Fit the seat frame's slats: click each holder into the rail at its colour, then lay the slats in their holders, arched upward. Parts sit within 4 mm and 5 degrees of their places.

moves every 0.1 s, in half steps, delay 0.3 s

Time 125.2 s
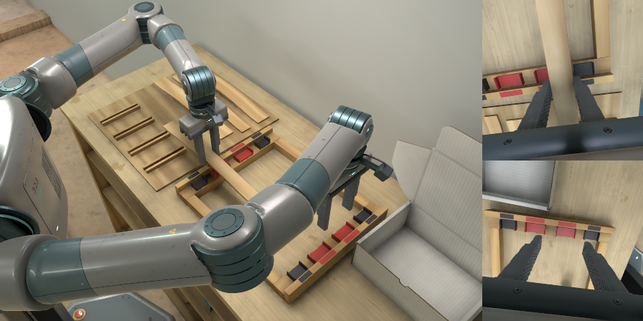C546 R541711405500600500424500435072e487639339 L467734472500600500423500436037e426663545

L567496366e596496379
L566500370
L563504377
L551514399
L532526434
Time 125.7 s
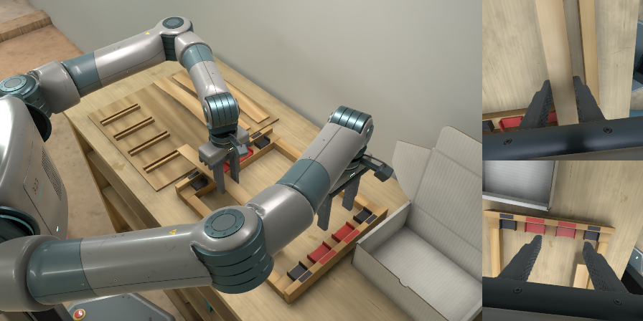C546 R541711405500600500424500435072e487639338 L481734445499600501424500435037e447663521

L515528468
L504520489
hold
L497502500499500498500
hold
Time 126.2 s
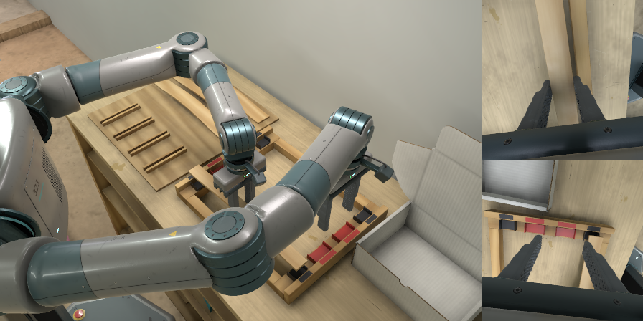C546 R541711405500600500424500435072e487639338 L488738431500600501424500435037e454666508

hold
L499512498
L499528498
L499536498
L499534498
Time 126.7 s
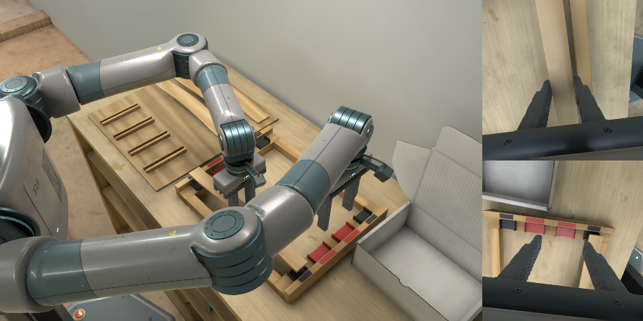C546 R541711405500600500424500435072e487639338 L488739431500600500424500435037e454666509

L500530500500498500500
L498526501
L497524500
L496522501
hold
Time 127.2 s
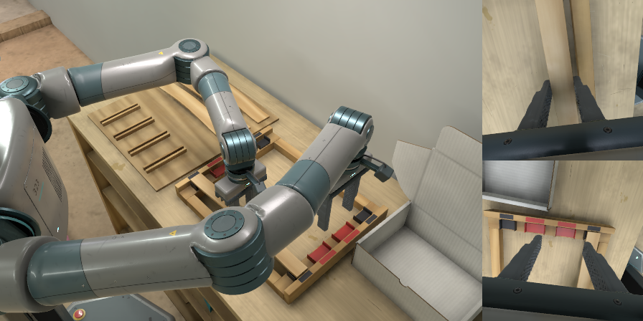C546 R541711405500600500424500435072e487639338 L488746431500600500424500435037e454671508

hold
hold
hold
hold
L497492500
L496476501501500502500
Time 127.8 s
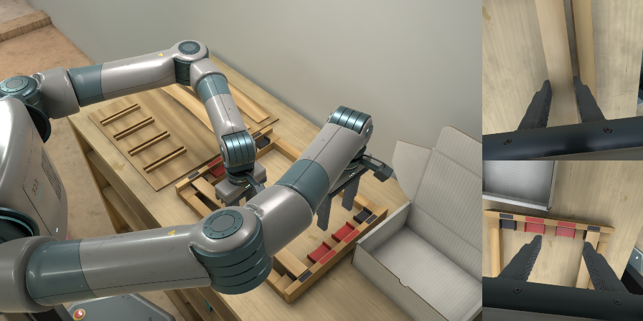C546 R541711405500600500424500435072e487639339 L488747431501600499424500435037e454672508

hold
L494482499
L494502499
L494514499
L497522500
L499522498
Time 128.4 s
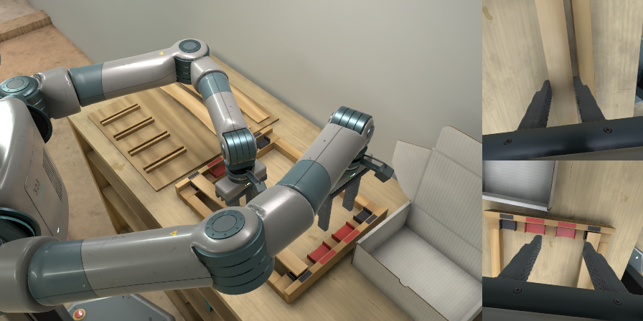C546 R541711405500600500424500435072e487639338 L488745431500600500424500435037e454670508

L497516500
hold
hold
hold
hold
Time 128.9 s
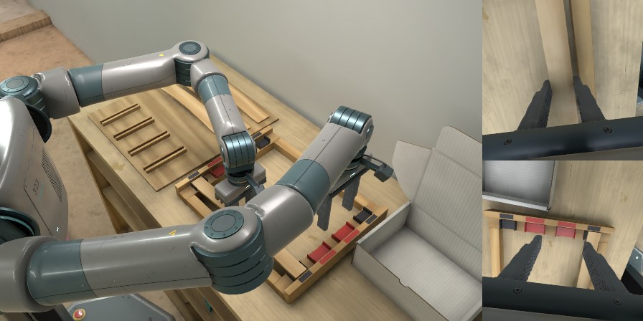C546 R541711405500600500424500435072e487639338 L488747430500600500424500435037e454672508

hold
L497492500
L498474501
hold
L498482501500498500500
L498502501
L498516501
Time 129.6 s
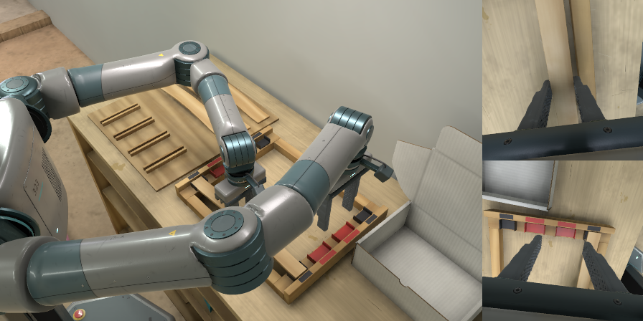C546 R541711405500600500424500435072e487639339 L488746431500600500424500435037e454671508

L498522501
L498522501
L497516500
hold
hold
